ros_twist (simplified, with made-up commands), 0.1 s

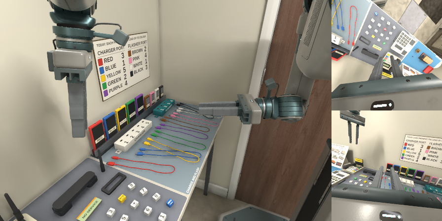R 376 134 287, 96 28 -9, 28 -96 -1, 26. L 563 458 351, 5 17 -98, -66 75 9, 27. Base. Camera 241 683 569, 39 -79 -46, -90 -44 -1

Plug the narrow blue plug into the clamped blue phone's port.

right_twist: {linear: {x: -0.005, y: -0.001, z: -0.002}, angular: {x: 0.00, y: 0.00, z: 0.00}}
right_gripper: {position: 0.026}
left_twist: {linear: {x: 0.006, y: 0.000, z: 0.000}, angular: {x: 0.00, y: 0.00, z: 0.00}}
left_gripper: {position: 0.027}
cmd_vel: {linear: {x: 0.000, y: 0.000}, angular: {z: 0.00}}
